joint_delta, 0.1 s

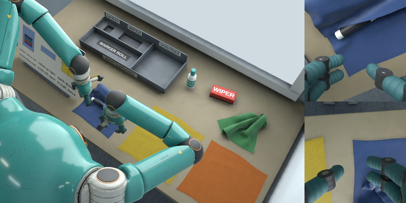R joints 83 38 -60 128 73 -96 11, 331 -8 79, 0 15 -99, -1 99 15, 30, tips 0 -24 145, 12 23 147, -12 23 147. L joints 137 61 -124 134 -88 53 -31, 358 162 86, 0 5 -100, -51 -86 -4, 29, tips 0 24 145, 12 -23 146, -12 -23 147. Torso joints 411. Base. Camera -84 -482 1264, 43 30 -85, 61 -79 3

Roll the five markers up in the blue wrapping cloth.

R507485492488502492507501t500500500i500500500m500500500 L502497494508496496589500t500500500i500500500m500500500 B500500500
